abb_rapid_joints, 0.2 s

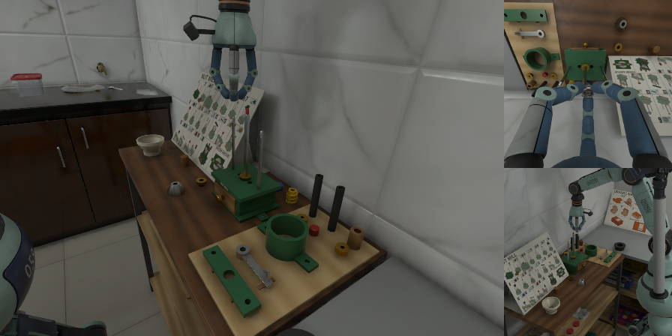R joints -1 16 94 0 62 -60, 482 7 285, 0 0 -100, 50 87 0, 16, tips 0 -15 146, 13 8 146, -14 8 146. Torso joints 271. Base. Camera 196 -485 394, 51 73 -45, 83 -55 4
MoveAbsJ [-0.7,15.7,93.7,0.0,62.5,-59.6], vmax, fine, tool0;
g_MoveTo 15.5;
Set_thumb [0.0,-15.3,146.0];
Set_index [13.4,7.8,146.2];
Set_middle [-14.2,8.5,146.1];
Set_torso [270.7];
Set_base [0.0,0.0,0.0];

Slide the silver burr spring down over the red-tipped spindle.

MoveAbsJ [0.2,20.0,86.9,0.1,64.9,-60.5], vmax, fine, tool0;
g_MoveTo 1.0;
Set_thumb [0.0,-5.7,141.6];
Set_index [0.9,0.3,139.2];
Set_middle [-2.0,1.7,139.6];
